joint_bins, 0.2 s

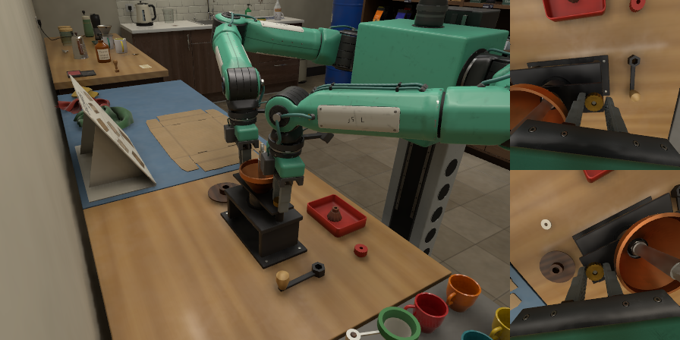R joints 101 26 -103 95 -80 77 87, 596 -65 145, 0 6 -100, 35 94 5, 28. L joints 100 29 -102 94 99 -79 -137, 610 96 143, 0 -6 -100, 35 94 -5, 33. Torso joints 628. Base. Camera 1009 592 568, -49 -73 -48, -83 55 1

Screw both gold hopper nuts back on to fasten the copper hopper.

128 128 128 128 128 128 128 100 128 128 128 128 128 127 128 99 128 128 128 128
